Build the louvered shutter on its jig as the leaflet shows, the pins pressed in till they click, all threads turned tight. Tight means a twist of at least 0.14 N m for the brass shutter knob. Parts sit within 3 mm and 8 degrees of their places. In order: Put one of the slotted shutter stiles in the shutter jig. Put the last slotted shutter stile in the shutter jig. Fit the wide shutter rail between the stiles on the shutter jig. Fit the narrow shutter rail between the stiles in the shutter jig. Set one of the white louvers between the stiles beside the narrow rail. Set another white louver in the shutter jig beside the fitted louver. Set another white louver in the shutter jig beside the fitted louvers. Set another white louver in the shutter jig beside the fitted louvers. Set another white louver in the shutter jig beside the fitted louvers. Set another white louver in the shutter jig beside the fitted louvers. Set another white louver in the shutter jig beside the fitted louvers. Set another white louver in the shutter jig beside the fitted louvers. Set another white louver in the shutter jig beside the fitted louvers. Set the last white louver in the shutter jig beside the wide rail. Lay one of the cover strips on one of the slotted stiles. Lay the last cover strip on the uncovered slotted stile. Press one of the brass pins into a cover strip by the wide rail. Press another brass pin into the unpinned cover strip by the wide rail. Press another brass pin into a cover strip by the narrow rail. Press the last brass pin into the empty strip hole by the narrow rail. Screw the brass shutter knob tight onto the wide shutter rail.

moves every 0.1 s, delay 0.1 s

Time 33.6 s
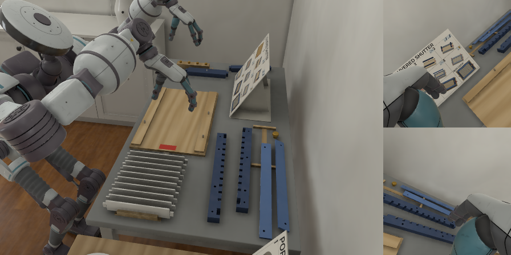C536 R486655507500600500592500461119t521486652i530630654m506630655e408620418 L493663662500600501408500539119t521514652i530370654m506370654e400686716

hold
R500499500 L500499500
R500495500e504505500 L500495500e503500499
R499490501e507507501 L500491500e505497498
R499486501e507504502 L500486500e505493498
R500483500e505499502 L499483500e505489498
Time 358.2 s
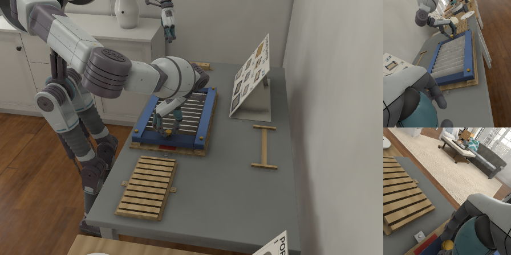C536 R478710536499600499401499485017t522538653i530574654m506576654e443610471 L472681702501600500470500595011t524464633i526419635m509446592e373598781

R499502501501559499500t500516496i500492498m500492497e462506471
R499502501501559499500
R499501501501559499500e453501469
R499502501501558499500
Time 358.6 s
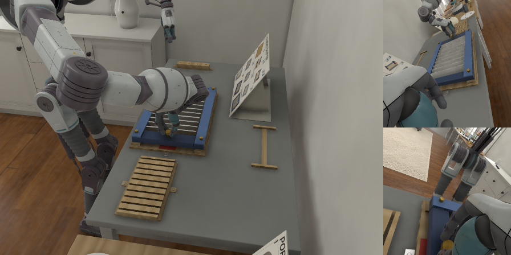C536 R477710537500600499422501563016t522538653i530574654m505576654e428612460 L472681702501600500470500595011t524464633i526419635m509446592e373598781

R500501502502558499500e448495472
R500501501502557499500
R500501501502550499500
R499502501501542499500e466492485
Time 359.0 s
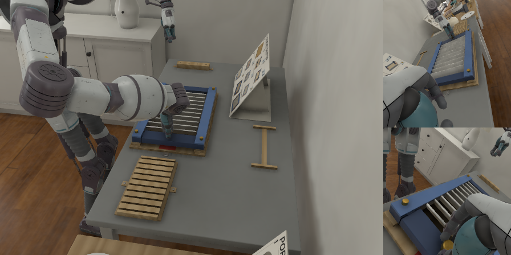C536 R477710537499600499491501600016t522538653i530574654m505576654e408610449 L472681702501600500470500595011t524464633i526419635m509446592e373598781

R500502501501537499500
R500501501501533499500
R500501500501530499500
R500502500501528499500
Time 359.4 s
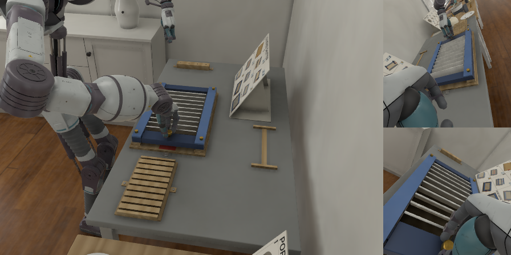C536 R477710538499600499540501591016t521538653i530574654m505576655e397607444 L472681703501600500470500595011t524464633i526419635m509446592e373598781

R500502500500527499500
R499502500500526499500
R500502500500527499500
R500502500500528499500
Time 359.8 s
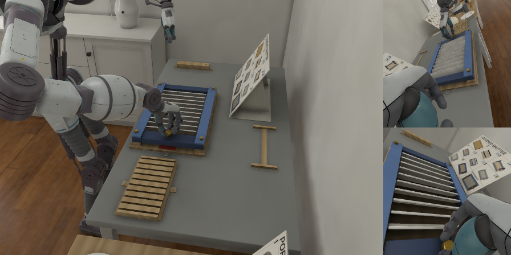C536 R477710538500600499568501573016t521538653i530574654m505576655e391609443 L472681703501600500470500595011t524464633i526419635m509446592e373598781

R500502500500529499500
R500502500500531500500
R500502500500536500500
R501502499500541499500
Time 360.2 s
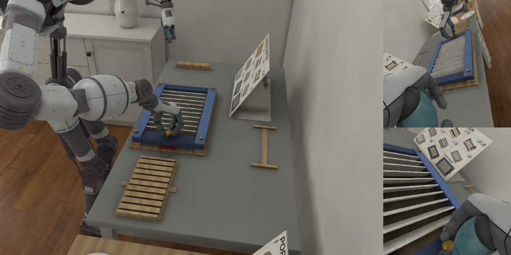C536 R478710538499600499594501535016t521538653i530574654m505576655e387616444 L472681702501600500470500595011t524464633i526419635m509446592e373598781

R501502499500547499500e516533514
R501502499499553500500
R501503499499557500500e537545529
R501503499499558500500
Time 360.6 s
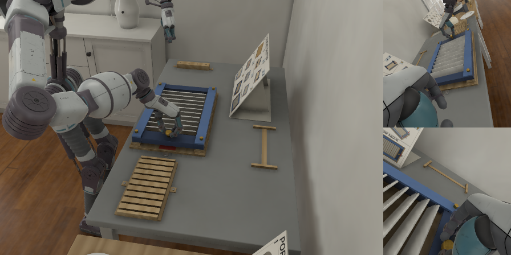C536 R478710538499600501595501467016t522538653i531574654m505576655e392629449 L472681703501600500470500595011t524464633i526419635m509446592e373598781

R500502499498549500500
R499502499498535501500e525530527
R499503500498524501500
R499503499499520501500
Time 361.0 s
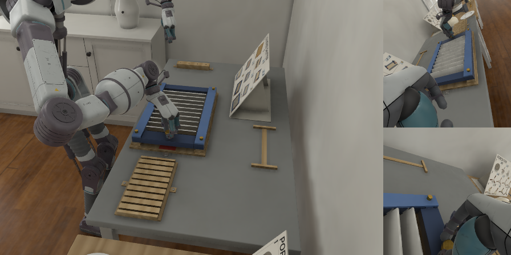C536 R479710538500600500559500419016t522538653i531574654m505576655e404645460 L472681703501600500470500595011t524464633i526419635m509446592e373598781

R499502499499520501500
R500503500499520501500e522500511
R500503500499520501500e537476505
R500502500499520501500e544462502
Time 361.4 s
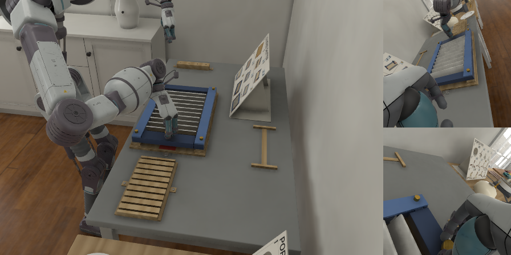C536 R479710538500600500537500407016t522538653i531574654m505576655e410649466 L472681702501600500470500595011t524464633i526419635m509446592e373598781

R500502500500518501500t502515495i499492497e538466504
R500502500500511501500
R499502500e508493502
hold
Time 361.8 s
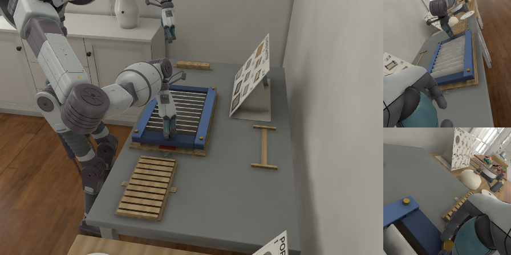C536 R479711537500600500515500401016t521538653i530574654m505576655e424637467 L472681702501600500470500595011t524464633i526419635m509446592e373598781

R499502500
Rt501511497i499494498m501494498
Rt500503499i500498499m500498499
Rt500499500i500501500m500501500
hold
Rt500499500i500501500m500501500
Ri500501500m500501500
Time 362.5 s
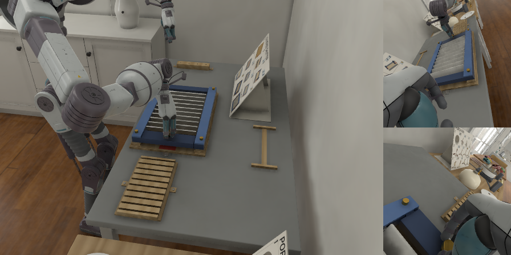C536 R479711537499600500514500401020t522536653i530576654m505577655e425636467 L472681702501600500470500595011t524464633i526419635m509446592e373598781

Rt500497500i500503500m500504500
Rt500496500i500505500m500505500
Rt500496500
Rt500499500i500503500
R500500500500498500500i500502500
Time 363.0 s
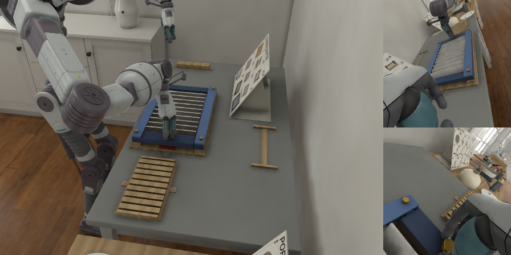C536 R479711537499600500514500401028t522533653i530580654m505582655e425636467 L472681702501600500470500595011t524464633i526419635m509446592e373598781

R500499500500489500500
R499498500500477500500t499501500m501500500
R499498500500462499500e484473477
R498500500500449500500
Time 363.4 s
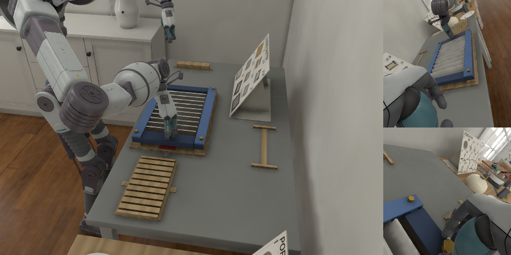C536 R479711537499600499530500404029t522533653i530582654m505583655e423634465 L472681702501600500470500595011t524464633i526419635m509446592e373598781

R498499500500443500500e464462465
R498500501501442500500
R498500501502442500500e453462467
R498500500502443500500
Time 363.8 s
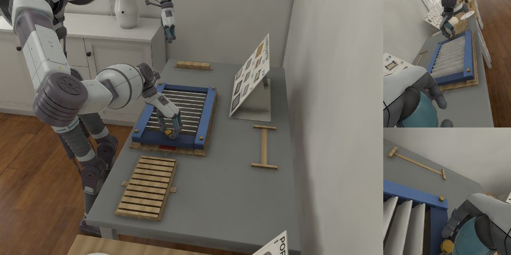C536 R478711538499600498587500451029t521533653i530582654m506583655e411620452 L472681702501600500470500595011t524464633i526419635m509446592e373598781

R498499499502447499500e463466479
R498499499502451500500
R499499499502458500500
R500499499502466500500
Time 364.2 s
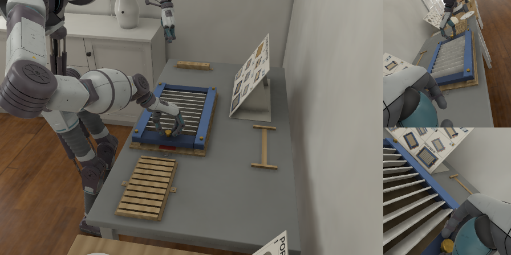C536 R477711538500600498597501525029t521533653i530582654m506583655e397606444 L472681702501600500470500595011t524464633i526419635m509446592e373598781

R500500500501471500500e509473500
R500500500501473501500
R501499500501475501500e523469506
R501500499501480501500e521475507
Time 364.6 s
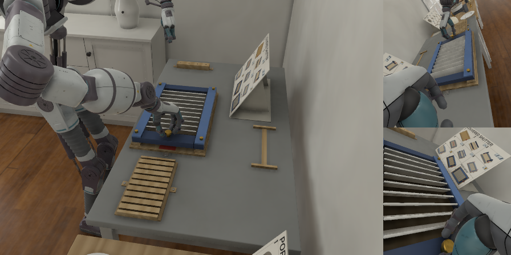C536 R477710538501600499576500564029t521533653i530582654m506583655e400596444 L472681702501600500470500595011t524464633i526419635m509446592e373598781

R501500499500484501500e521477508
R501499499500485501500e524475510
R500501499500485501500e524477510
R501501499500485501500e518486508
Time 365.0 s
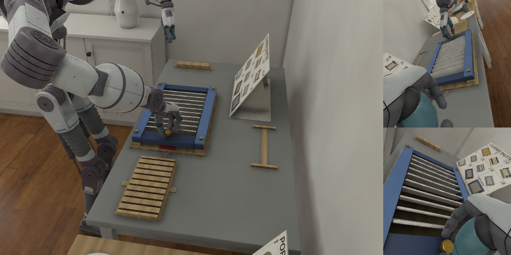C536 R477710538501600499557500582029t521533653i530582654m506583655e408586447 L472681702501600500470500595011t524464633i526419635m509446592e373598781

R501499500500485500500
R500499501500485500500
R498501499500481501500e491527496
R499501499500474501500
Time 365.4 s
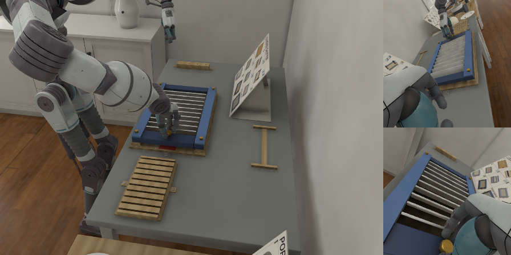C536 R477710538501600500539500592029t521533653i530582654m506583655e411585448 L472681703501600500470500595011t524464633i526419635m509446592e373598781

R500500499500470501500
R501500500500467500500
R502500500500458500500e529511515
R501501499500448501500
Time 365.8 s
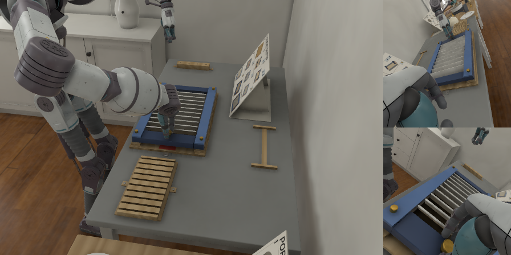C536 R477710537501600500499500600029t521533653i530582654m506583655e412594449 L472681702501600500470500595011t524464633i526419635m509446592e373598781

R502501499499443501500e551504530
R502502499498442501500e553500534
R503500499498442501500e552496537
R502500500498442501500e548495537
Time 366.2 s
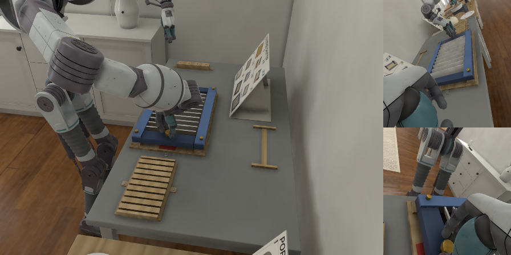C536 R477711537501600501430500571029t521533653i530582654m506583655e430597459 L472681702501600500470500595011t524464633i526419635m509446592e373598781

R503500500498442500500e544493537
R502501499498442500500e539491536
R502500499498442500500e530497530
R502500499498444500500e521502523
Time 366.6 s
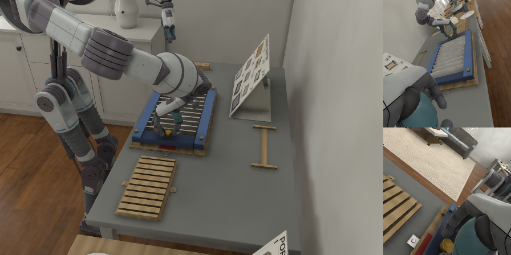C536 R478711537500600502400499507029t521533653i530582654m506583655e447595472 L472681702501600500470500595011t524464633i526419635m509446592e373598781

R501502500498455500500
R502500500498468499500
R502500500498482498500
hold
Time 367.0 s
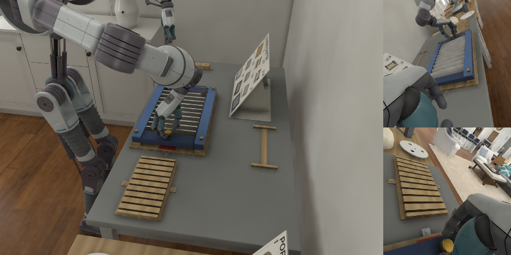C536 R478711537498600501422499438029t521533653i530582654m506583655e453595479 L472681702501600500470500595011t524464633i526419635m509446592e373598781

hold
R500500499
hold
hold
Rt500503501i499498501m500496500
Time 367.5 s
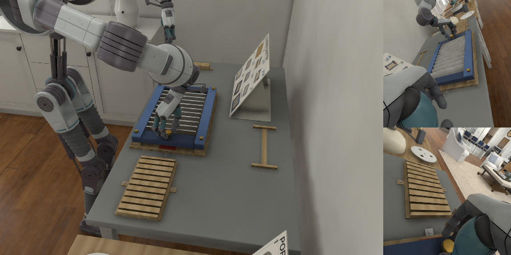C536 R478711537499600500426499433029t521533653i530582654m506583655e454594479 L472681702501600500470500595011t524464633i526419635m509446592e373598781

Rt500504501i499497501m500495500
Rt500505500i500496500m500495500
Rt500506500i500494500m500495500
Rt500501500i500494500m500499500
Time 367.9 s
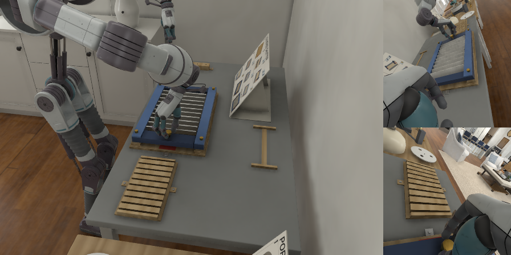C536 R478711537499600499426499433022t521537654i530579655m506578655e454594479 L472681702501600500470500595011t524464633i526419635m509446592e373598781

Ri500494500
Rt501508497i500496498m500497498
Rt501514496i500494497m500495498
R500501500500506500500t501516496i500494497m500495498
R500500500500515500500
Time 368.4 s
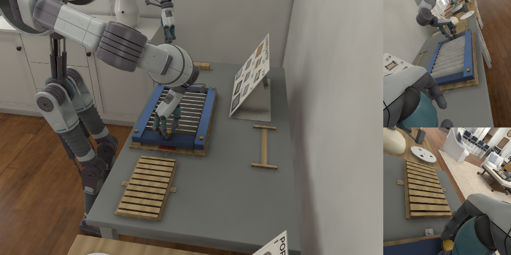C536 R478711537499600500426499433019t521538653i530576655m506577654e454594479 L472681702501600500470500595011t524464633i526419635m509446592e373598781

R499500500500529500500t501513496i499493498e491507490
R499500499501544500500
R498500499501554500500m500494498e476510476
R498500499501557500500t501514496i500491497
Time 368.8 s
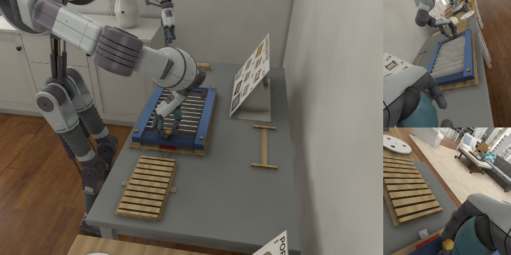C536 R478711537499600499406499466018t522539653i530576654m506578655e450597475 L472681703501600500470500595011t524464633i526419635m509446592e373598781

R498500500501558499500t501517495e465507469
R498500501501558499500t502518495i500490497m501493498
R498500501501557499500e455503465
R499500501501557499500
